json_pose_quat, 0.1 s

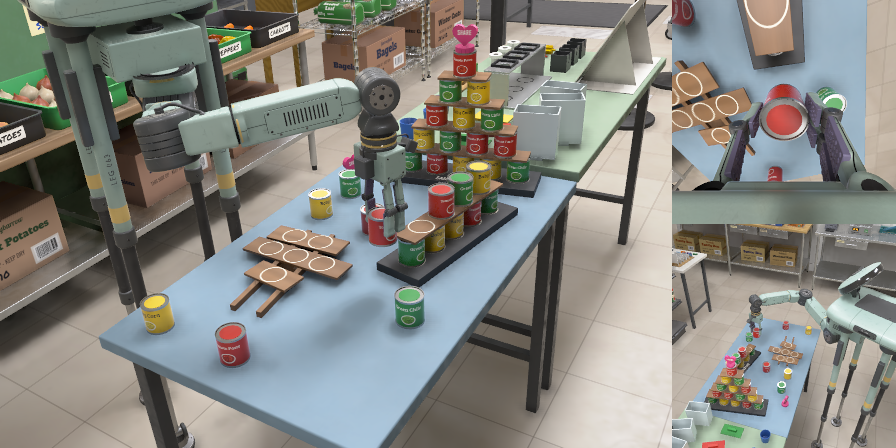R 717 206 159, 0 -1 -100, 99 11 0, 52. Base. Camera 1637 -418 769, -76 43 -48, 53 84 -8
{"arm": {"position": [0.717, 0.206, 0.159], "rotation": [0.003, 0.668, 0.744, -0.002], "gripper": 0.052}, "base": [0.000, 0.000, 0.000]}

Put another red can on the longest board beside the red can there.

{"arm": {"position": [0.703, 0.258, 0.160], "rotation": [0.002, 0.639, 0.769, 0.001], "gripper": 0.043}}
